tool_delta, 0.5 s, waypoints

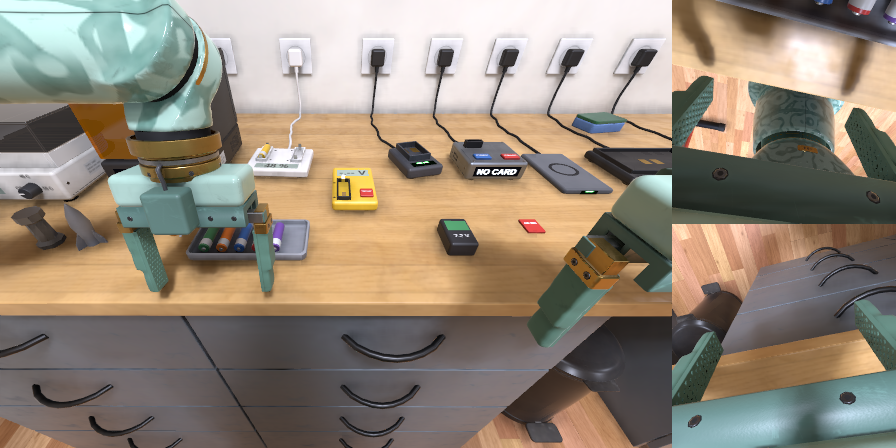R 221 195 111, 0 100 -1, -100 0 0, 110. L -136 236 194, 0 97 -22, 100 0 0, 110. Camera 272, 0 64 77, 100 0 0

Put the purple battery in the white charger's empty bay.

R501500513 L509500520501497500500
